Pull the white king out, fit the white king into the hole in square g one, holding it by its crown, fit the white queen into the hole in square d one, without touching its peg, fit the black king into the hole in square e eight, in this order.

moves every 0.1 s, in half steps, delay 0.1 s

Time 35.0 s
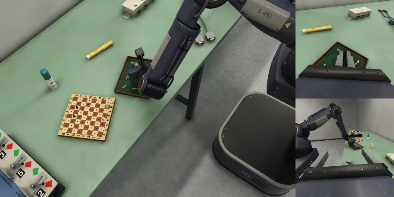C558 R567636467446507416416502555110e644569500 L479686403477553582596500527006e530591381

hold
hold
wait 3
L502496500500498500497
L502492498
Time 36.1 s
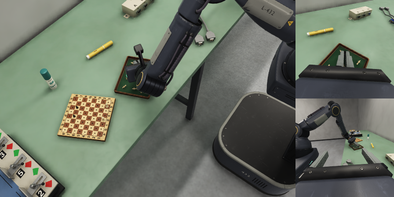C558 R567636467446507416416502555110e644569500 L476681400475559577596509525005e533585382

L447462451454516529500
L436466444446518531500
L434474442444520532500
L434480442442522530500e508514536
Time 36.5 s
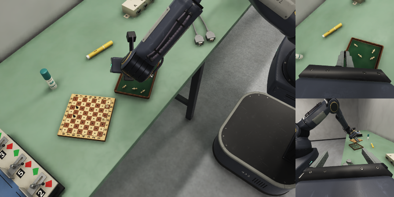C558 R567636467446507416416502555110e644569500 L461673387467580551592538499005e537581387

L434486444441524526500e502528536
L434488444441524524500e498536532
L436494442441524520500
L436496442439526518500
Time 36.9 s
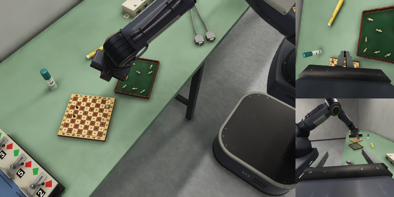C558 R567636467446507416416502555110e644569500 L448671376461589523583545468005e536588394

L434502440439526514500
L434506440439526512500
L438510442440526508500e478582503
L443514447444524506500
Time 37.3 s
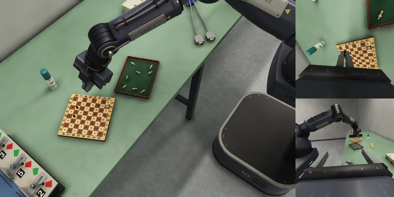C558 R567636467446507416416502555110e644569499 L434672363455589490570529435005e532602395

L451520455450520503500
L460520462458516503500
L472518472472510500500
L483516481482506499500
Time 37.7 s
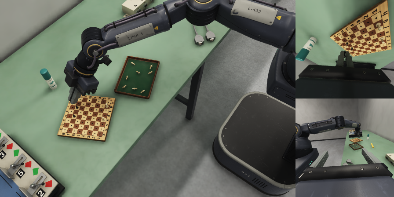C558 R567636467446507416416502555110e644569499 L425676355452582470561507421005e528616391

L491512487488504501500
L498506494494504500500
hold
L502500498
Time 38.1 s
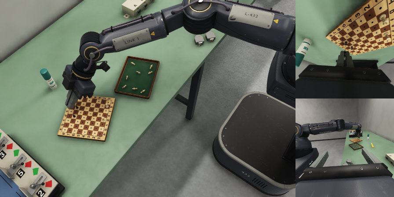C558 R567636467446507416416502555110e644569499 L423678354451581466559502419005e527619390

hold
hold
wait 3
L502504500500498502500
L502512500
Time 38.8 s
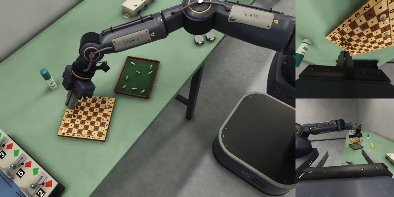C558 R567636467446507416416502555110e644569499 L423679354451580466559502420005e527619390

L504516498500500502500
L504512498
L502508500
L502508500
